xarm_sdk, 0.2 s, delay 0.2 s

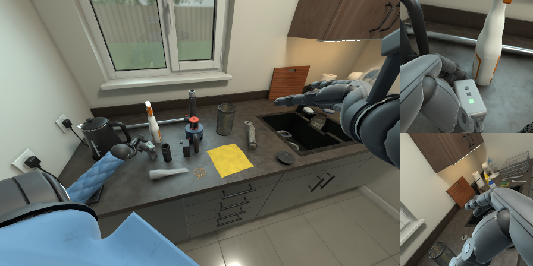R 466 0 482, 55 75 -37, 82 -57 6, 96, tips 17 -13 122, 29 106 124, 6 107 125, -18 107 121. L 427 563 74, 63 -20 -75, -29 -96 1, 59, tips 15 -8 124, 27 -83 125, 6 -84 124, -13 -41 61. Camera 100 46 606, 67 40 -62, 51 -86 0
right.set_servo_cartesian([465.6, -0.3, 482.2, 170.6, -68.2, 64.0])
right.set_gripper_position(850)
right.move_thumb(16.8, -12.7, 121.9)
right.move_index(29.1, 105.9, 123.5)
right.move_middle(5.6, 107.0, 124.6)
right.move_ring(-18.0, 106.8, 121.1)
left.set_servo_cartesian([427.5, 563.2, 74.2, 179.1, -41.8, -16.4])
left.set_gripper_position(522)
left.move_thumb(15.3, -8.2, 123.7)
left.move_index(26.9, -83.3, 124.5)
left.move_middle(5.6, -83.9, 124.4)
left.move_ring(-13.2, -40.6, 61.4)

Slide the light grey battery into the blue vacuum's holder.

right.set_servo_cartesian([465.4, -0.7, 482.3, 170.6, -68.3, 64.1])
left.set_servo_cartesian([441.8, 551.1, 171.2, 179.8, -42.0, -17.7])
left.set_gripper_position(391)
left.move_thumb(22.4, -63.5, 104.8)
left.move_index(24.9, -53.2, 118.5)
left.move_middle(5.6, -55.6, 115.4)
left.move_ring(-13.2, -40.6, 58.8)
